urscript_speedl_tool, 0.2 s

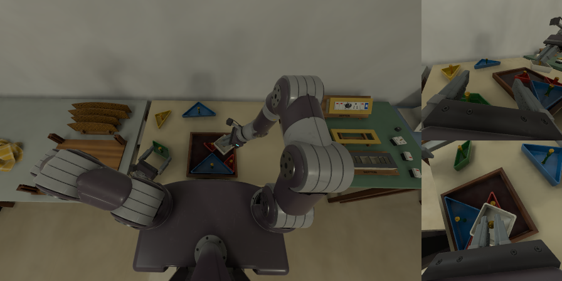R 71 711 381, -56 81 16, 27 0 96, 15. L -245 711 313, 50 7 86, 86 10 -51, 94. Base. Camera 837, 0 88 48, 100 0 0

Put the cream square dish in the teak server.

speedl(in_tool([-0.058, -0.064, 0.084, 0.07, -0.02, -0.13]), a=5) # right
rq_move(254) # right
speedl(in_tool([0.000, 0.000, 0.000, 0.00, 0.00, 0.00]), a=5) # left
rq_move(0) # left
set_base([0.000, 0.000, 0.00])
